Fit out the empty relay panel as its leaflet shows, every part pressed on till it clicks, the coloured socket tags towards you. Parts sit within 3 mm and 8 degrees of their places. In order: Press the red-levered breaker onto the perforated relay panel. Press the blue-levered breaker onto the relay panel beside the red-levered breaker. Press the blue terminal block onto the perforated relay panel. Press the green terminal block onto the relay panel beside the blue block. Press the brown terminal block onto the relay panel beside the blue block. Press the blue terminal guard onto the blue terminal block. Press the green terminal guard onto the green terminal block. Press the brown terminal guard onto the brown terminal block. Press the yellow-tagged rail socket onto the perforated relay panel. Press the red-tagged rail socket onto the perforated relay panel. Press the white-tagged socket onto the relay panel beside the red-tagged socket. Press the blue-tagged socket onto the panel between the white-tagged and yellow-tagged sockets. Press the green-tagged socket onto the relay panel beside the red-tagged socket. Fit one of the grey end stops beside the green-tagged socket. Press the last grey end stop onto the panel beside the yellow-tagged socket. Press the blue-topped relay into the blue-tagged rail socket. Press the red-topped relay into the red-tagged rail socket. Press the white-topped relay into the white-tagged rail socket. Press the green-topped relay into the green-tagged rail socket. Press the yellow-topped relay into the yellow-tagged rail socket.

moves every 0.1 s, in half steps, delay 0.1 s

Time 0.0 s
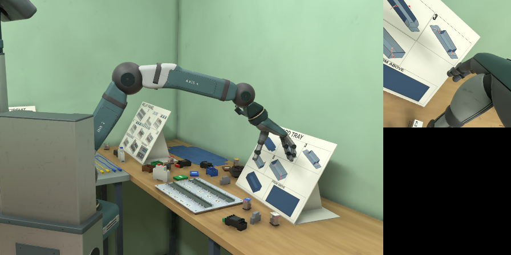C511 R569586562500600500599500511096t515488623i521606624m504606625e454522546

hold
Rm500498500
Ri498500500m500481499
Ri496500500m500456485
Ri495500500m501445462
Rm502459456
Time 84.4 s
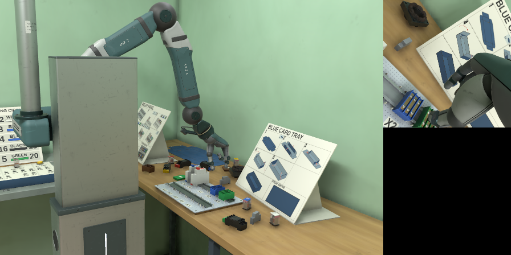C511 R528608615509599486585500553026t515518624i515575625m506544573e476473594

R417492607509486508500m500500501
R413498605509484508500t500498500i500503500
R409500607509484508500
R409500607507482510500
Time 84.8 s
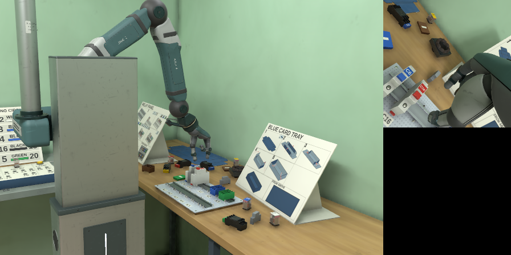C511 R511606637505600493579501562030t515515624i515578625m506544574e467469605

R409502607507482510500
R409502607507482510500
R408502608507482510500
R406502607504482510500
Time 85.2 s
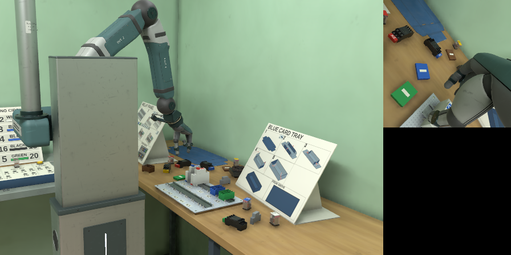C511 R492606659499600498570502571030t515516624i515578625m506544574e458469617

R405504605504484510500
R405506603504486510500
R403514596504486510500
R406526584503490511500
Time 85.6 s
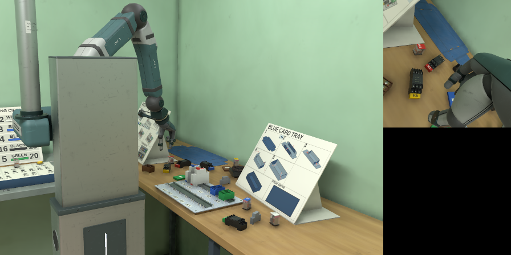C511 R472607681492600500561505579030t515516624i515578625m506544574e447470628

R419538567503494511500
R437548548503498508500
R460550528503502508500
R478546515502504507500
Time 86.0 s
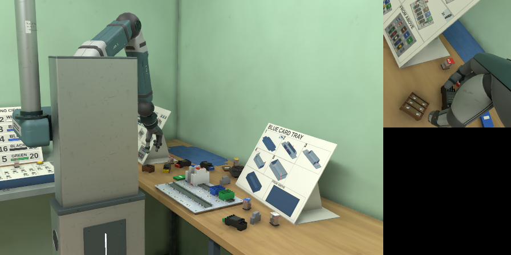C511 R457616693485599501557508582030t515516624i515578625m506544574e440478638

R492526506
hold
R499500501
hold
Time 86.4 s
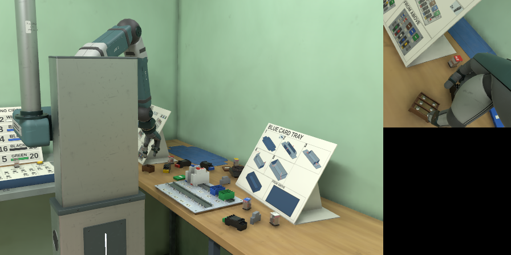C511 R456620694483598502558509581030t515516624i515578625m506544574e439483641

hold
hold
R493524499
R489548500500496500500
R490556502
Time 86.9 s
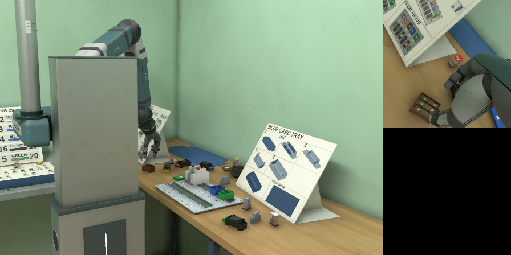C511 R455622694482598502558509581030t515516624i515578625m506544574e439485642

R494550500
R497540497
R500530500
R500516500
